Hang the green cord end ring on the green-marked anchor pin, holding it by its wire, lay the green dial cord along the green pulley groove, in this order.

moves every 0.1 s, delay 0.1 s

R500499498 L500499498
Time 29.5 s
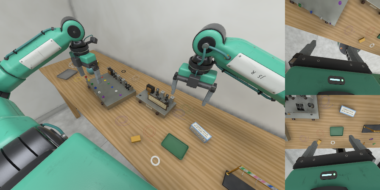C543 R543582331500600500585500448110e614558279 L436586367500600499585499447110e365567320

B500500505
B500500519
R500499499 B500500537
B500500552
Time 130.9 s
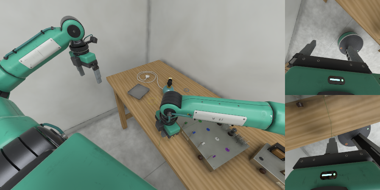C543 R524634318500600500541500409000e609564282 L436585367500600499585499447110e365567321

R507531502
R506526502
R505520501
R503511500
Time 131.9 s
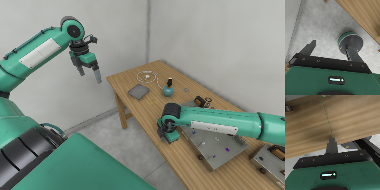C543 R527646319500600500541500409000e610571281 L436585367500600499585499447110e365567321

hold
hold
hold
R501499499500500500494
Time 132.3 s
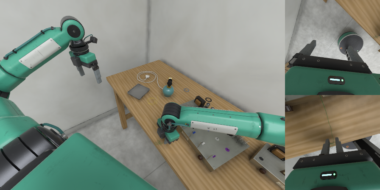C543 R527646319500600500541500409020e610571281 L436585367500600499585499447110e365567321

R504490500
R509479502500499501500
R517477506
R525481510500500500500
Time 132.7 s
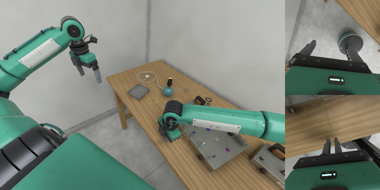C543 R530641320500600500542500409014e613567279 L436585367500600499585499447110e365567321

R526485511
R523488509
R514493505
R505497501
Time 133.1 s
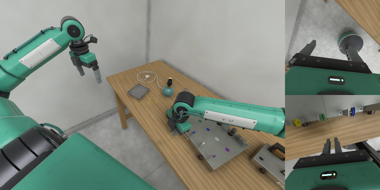C543 R540635325500600500542500409014e618564276 L436585367500600499585499447110e365567321

hold
hold
R500510499500497500497
R500520499500495500500
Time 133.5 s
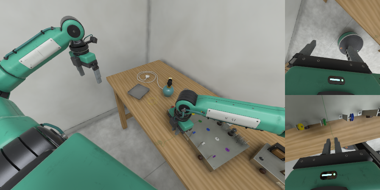C543 R540638325500600500544500410011e618565276 L436585367500600499585499447110e365567321

R500526498500494500500
R500527498500494500500
R499523499501496500500
R500516499
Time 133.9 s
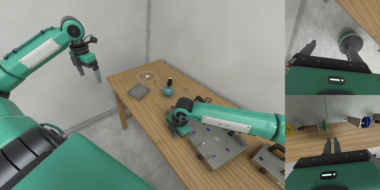C543 R540648325500600500550500413011e616571276 L436585367500600499585499447110e365567321

R500508499
R500502498500500500500
hold
hold
hold
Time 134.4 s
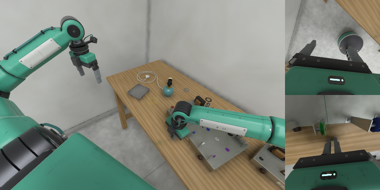C543 R540650325500600500550500414011e616572276 L436585367500600499585499447110e365567321

R501501499
R501502499
R500503499
R500503499
R500503499
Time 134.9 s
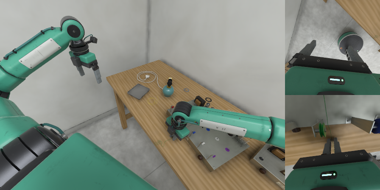C543 R540651325500600500550500414011e616573276 L436585367500600499585499447110e365567321

R500499499
hold
hold
hold
hold
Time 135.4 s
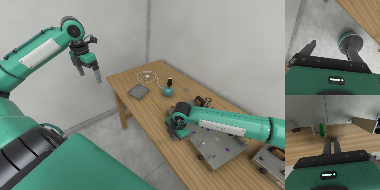C543 R540652325500600500550500414011e616573277 L436585367500600499585499447110e365567321

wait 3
R501499499500500500497
hold
hold
R500499498500500500497
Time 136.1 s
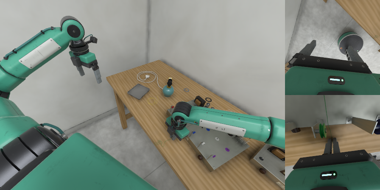C543 R540652325500600500550500414006e616573276 L436585367500600499585499447110e365567321

hold
hold
hold
hold
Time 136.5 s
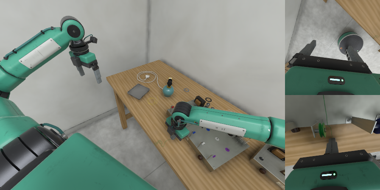C543 R540651325500600500550500414000e616573276 L436585367500600499585499447110e365567321

hold
hold
R501499499
R501494498
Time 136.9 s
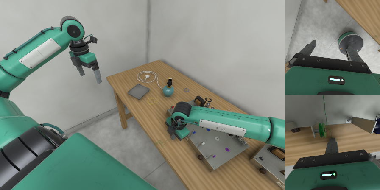C543 R540651325500600500550500414000e616573276 L436585367500600499585499447110e365567321

R502487497501501500500
R505477495501504500500
R508470493500505500500
R509466493500506500500
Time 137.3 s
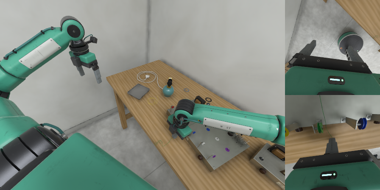C543 R542643323500600500546500411000e619568275 L436585367500600499585499447110e365567321

R511466495500506500500
R513466499
R516467502
R517468505
